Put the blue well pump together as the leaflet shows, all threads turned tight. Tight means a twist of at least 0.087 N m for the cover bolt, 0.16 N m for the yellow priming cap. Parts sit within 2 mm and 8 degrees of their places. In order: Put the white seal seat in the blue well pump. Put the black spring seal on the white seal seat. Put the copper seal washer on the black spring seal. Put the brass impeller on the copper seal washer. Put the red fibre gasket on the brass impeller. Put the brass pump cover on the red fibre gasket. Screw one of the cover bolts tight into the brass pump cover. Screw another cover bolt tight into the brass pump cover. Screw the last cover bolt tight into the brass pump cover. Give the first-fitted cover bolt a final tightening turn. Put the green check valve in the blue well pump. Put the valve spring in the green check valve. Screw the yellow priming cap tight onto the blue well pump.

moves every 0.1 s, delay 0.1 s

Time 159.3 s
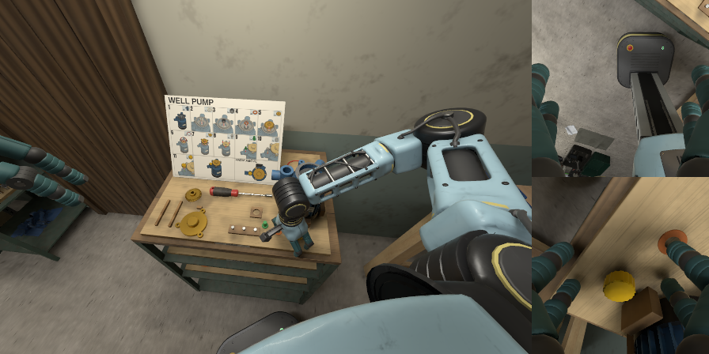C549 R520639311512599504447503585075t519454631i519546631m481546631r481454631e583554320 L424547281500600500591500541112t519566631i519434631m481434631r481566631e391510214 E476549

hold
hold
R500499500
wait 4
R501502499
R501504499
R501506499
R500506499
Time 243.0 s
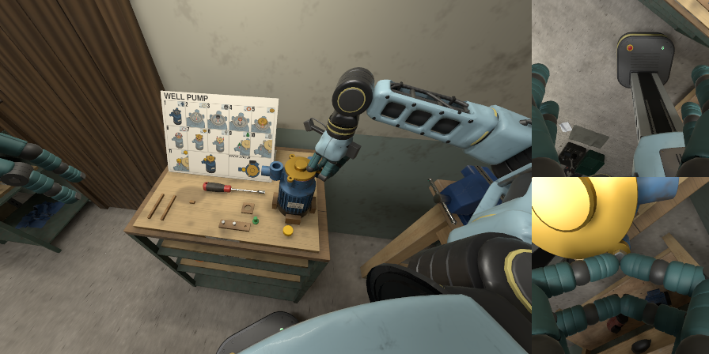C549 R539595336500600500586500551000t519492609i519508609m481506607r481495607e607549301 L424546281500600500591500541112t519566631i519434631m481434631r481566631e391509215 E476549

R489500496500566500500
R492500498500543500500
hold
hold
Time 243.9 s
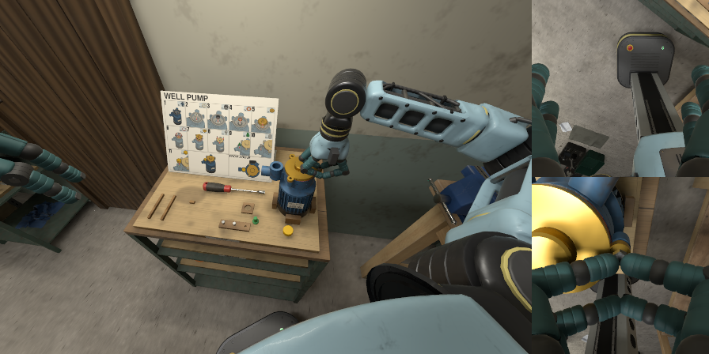C549 R537595336500600500600500494000t519492609i519508609m481506608r481494607e605549302 L424546281500600500591500541112t519566631i519434631m481434631r481566631e391509215 E476549

R503500499500476500500t500497500i500503500m500502500r500498500
R507500500500456500500t500495500i500505500m500504500r500496500e502498495
R510500502500440500500i500506500m500506500r500494500e504498494
R510499504500432500500t500497500r500495501
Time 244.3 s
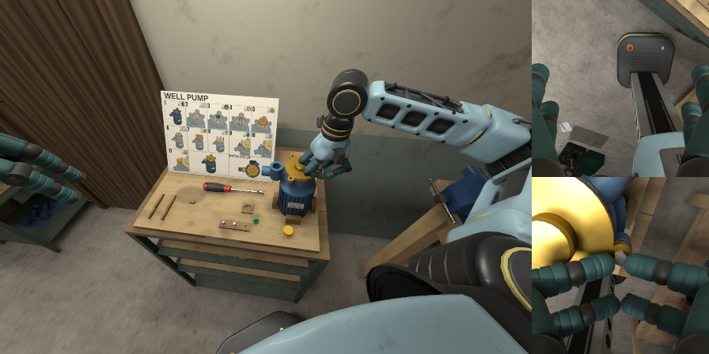C549 R538595336500600500595500530009t519487609i519512609m481510608r481490608e606549301 L424546281500600500591500541112t519566631i519434631m481434631r481566631e391510215 E476549

R510500505500429500500i500502500m500504501r500496501
R508500507500428500500
R507500509500427500500
R504499510500427500500
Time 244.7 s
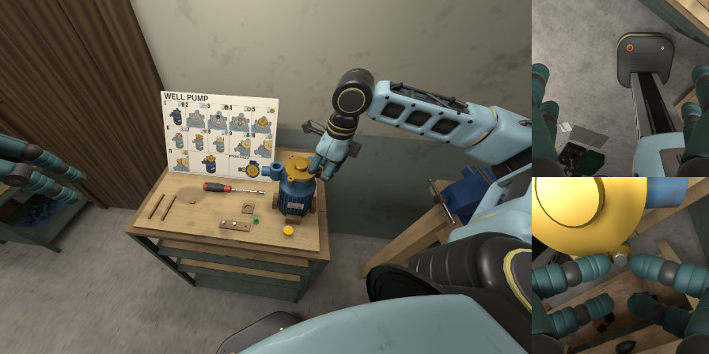C549 R541596338499600500548500588012t519486609i519514609m481513609r481487609e607550300 L424546281500600500591500541112t519566631i519434631m481434631r481566631e391510215 E476549

R502499510500427500500
R500499510500427500500
R498499510501428500500
R496500510501428500500e493497507
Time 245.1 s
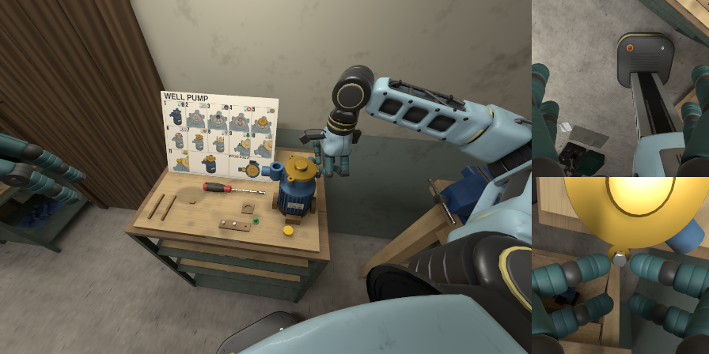C549 R542595342500600500472500596012t519486609i519514609m481514609r481487609e606550301 L424546281500600500591500541112t519566631i519434631m481434631r481566631e391510215 E476549

R494500509501428500500e492496508
R492499507500427500500
R490499505500427500500
R489499503500431500500
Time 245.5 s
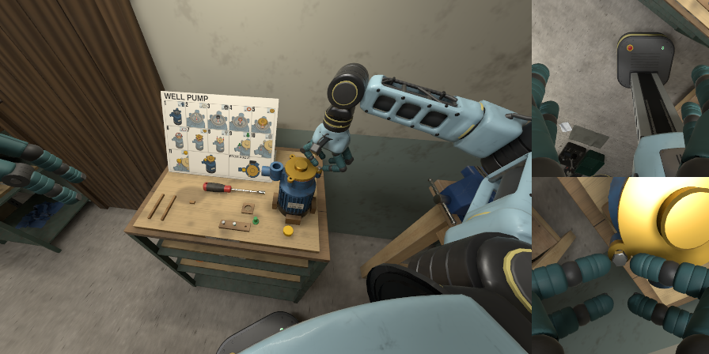C549 R539595344500600500412500548012t519486609i519514609m481514609r481487609e604549304 L424546281500600500591500541112t519566631i519434631m481434631r481566631e391510215 E476549

R492499502501449500500
hold
hold
R499500499500496500500
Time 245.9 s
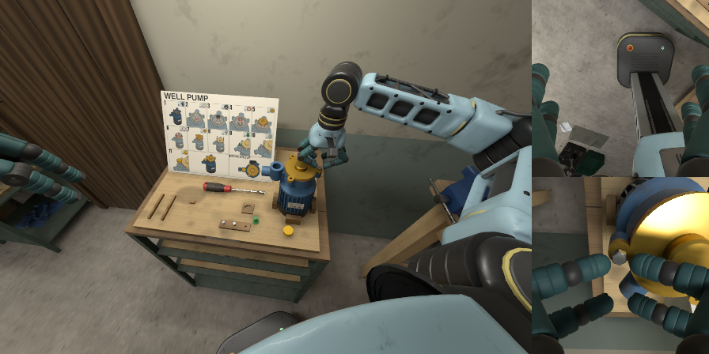C549 R537595345500600500400500508012t519486609i519514609m481514609r481487609e603549305 L424546281500600500591500541112t519566631i519434631m481434631r481566631e391509214 E476549

R500500498
hold
Rt500505500i500495500m500495500r500504500
R500499499
Rt500505500i500495500m500495500r500505500
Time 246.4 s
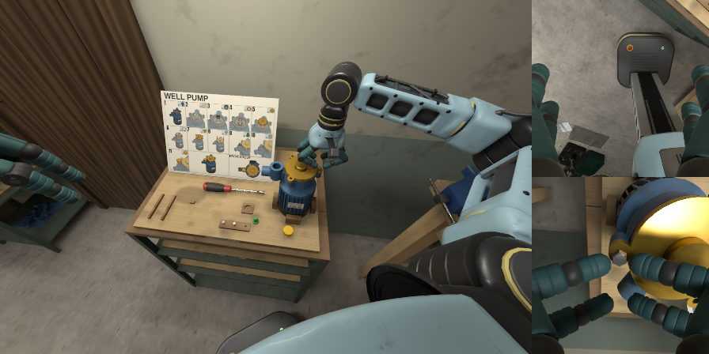C549 R537595345500600500400500506008t519488609i519512609m481512609r481488609e603549305 L424546281500600500591500541112t519566631i519434631m481434631r481566631e391510215 E476549

Rt500505500i500495500m500495500r500505500
Rt500499500i500495500m500495500r500505500
Rt500501500i500499500m500498500r500502500
Rt500503498i500497497m500498498r500502498
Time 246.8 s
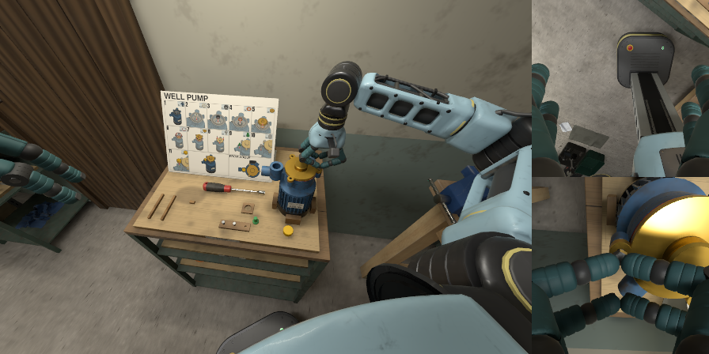C549 R537595345500600500400500506001t519491609i519508610m481506609r481493609e602549306 L424546281500600500591500541112t519566631i519434631m481434631r481566631e391510215 E476549

Ri500497497m500497497
hold
Rt500503498i500496497r500503498
R500500499500504500500t500504497m500497497r500503497
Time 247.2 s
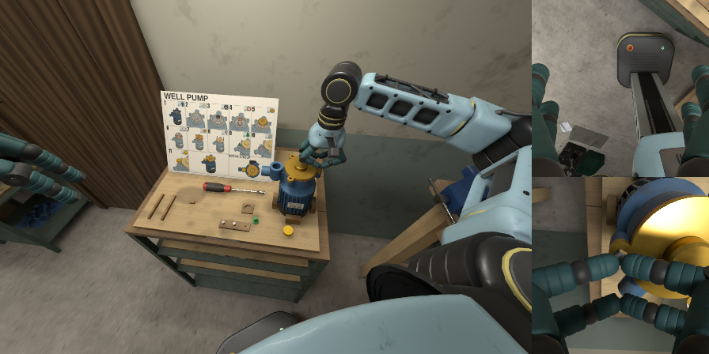C549 R537595345500600500400500506000t519492609i519508609m481506608r481493608e602549306 L424546281500600500591500541112t519566631i519434631m481434631r481566631e391510215 E476549

R503500498500522500500i500495496m500496497r500504497
R507500497500543500500
R509500495500560500500t500505496i500493495m500495496r500505496
R509500493500568499500
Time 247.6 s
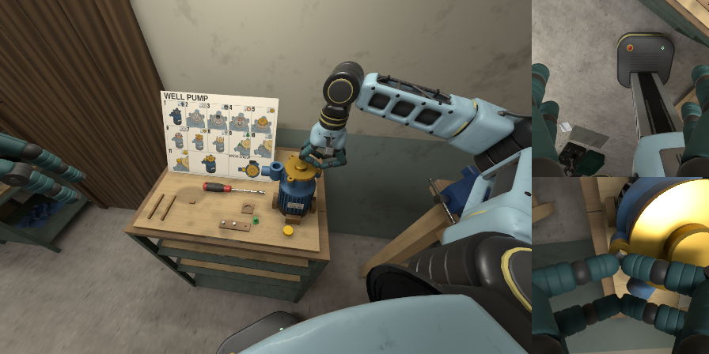C549 R539595345499600500408500539000t519492609i519508609m481506608r481494607e603549304 L424546281500600500591500541112t519566631i519434631m481434631r481566631e391510215 E476549

R508500491500571499500
R507500489500572499500t500506496i500492494m500494496r500506496
R505500488500573500500e507499491
R503500487500573500500e506499492
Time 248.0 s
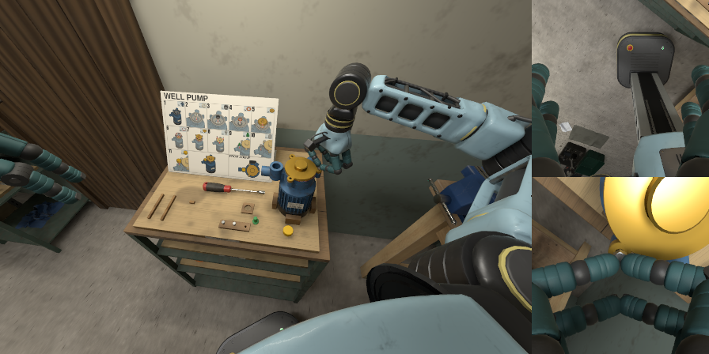C549 R541595342500600500461500592000t519492609i519508609m481505607r481494607e606550302 L424546281500600500591500541112t519566631i519434631m481434631r481566631e391510215 E476549

R500500487500573500500e503499495
R498500487500573499500e502499497
R496500488500573499500
R494500489500573499500
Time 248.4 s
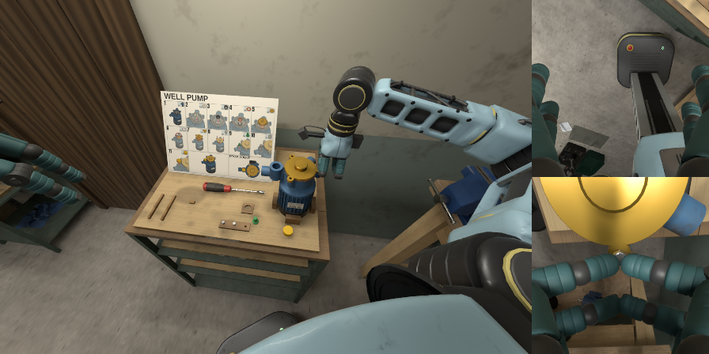C549 R541595339500600500538500592000t519492609i519508609m481505607r481494607e607549300 L424546281500600500591500541112t519566631i519434631m481434631r481566631e390510215 E476549

R492500490500573500500
R490500492500573500500
R489500494500573500500
R489500496500569500500
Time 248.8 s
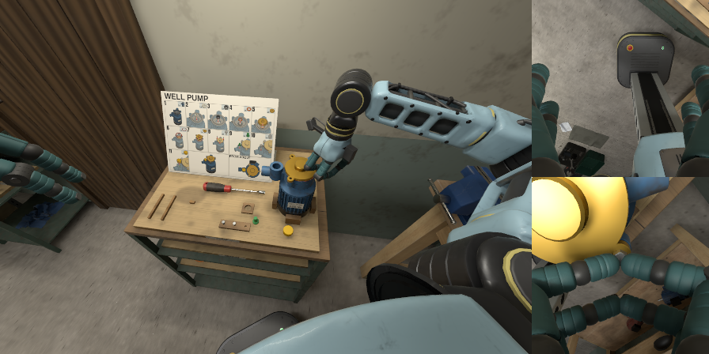C549 R539595336500600500588500547000t519492609i519508609m481505607r481494607e607550301 L424546281500600500591500541112t519566631i519434631m481434631r481566631e391510215 E476549

R491500498500551500500
R495500499500530500500
hold
R499500499i500491493m500494495r500506495
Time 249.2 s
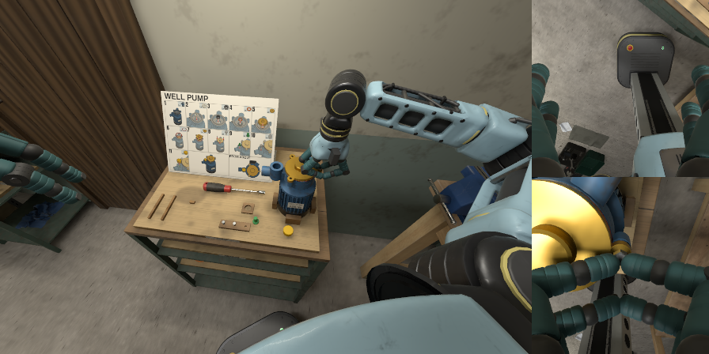C549 R537595336500600500600500495000t519492609i519508609m481505607r481494607e605549303 L424546281500600500591500541112t519566631i519434631m481434631r481566631e391510215 E476549

hold
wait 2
R500500499500499500500t500505497i500493495m500495497r500505497
R501500499500494500500t500502499i500498498m500498499r500502499
R504500499500476500500t500499500i500501500m500501500r500499500
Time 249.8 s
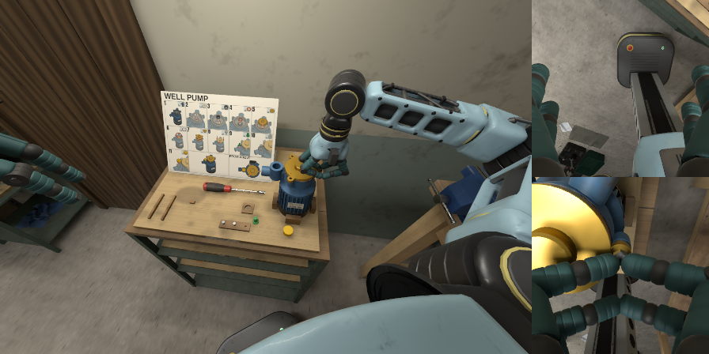C549 R537595336500600500600500495000t519492609i519509609m481505607r481494607e605549303 L424546281500600500591500541112t519566631i519434631m481434631r481566631e391510215 E476549

R507500500500456500500t500496500i500503500m500503500r500497500
R510500502500440500500t500494500i500505500m500505499r500495499
R510500504500432500500i500505500
R510499506500429500500i500503500m500505500r500496500e503498496 Le500500500
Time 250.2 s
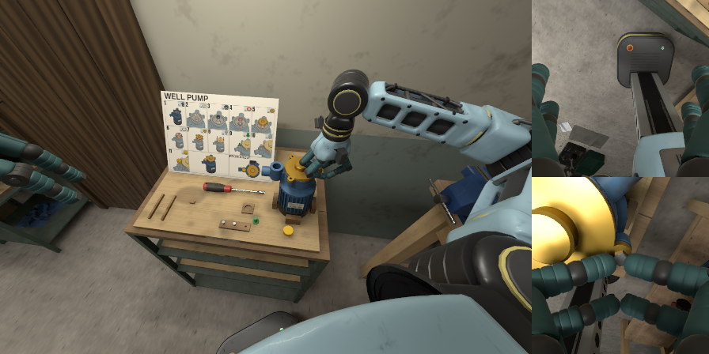C549 R539596336500600500592500539008t519488609i519512609m481509607r481490607e607550301 L424546281500600500591500541112t519566631i519434631m481434631r481566631e391510215 E476549

R508499507500428500500m500504501r500497501e502497497
R506499508500428500500r500498501
R504500509500427500500m500502501r500498501
R502500510500427500500m500501501r500499501
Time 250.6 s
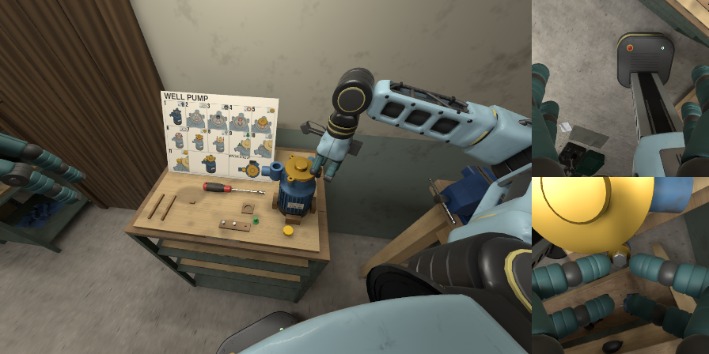C549 R541596338500600500539500592012t519486609i519514609m481513608r481487608e607549300 L424546281500600500591500541112t519566631i519434631m481434631r481566631e391509215 E476549

R500499511500427500500r500499501
R498499510500428500500
R496499510500428500500
R494499508500428500500
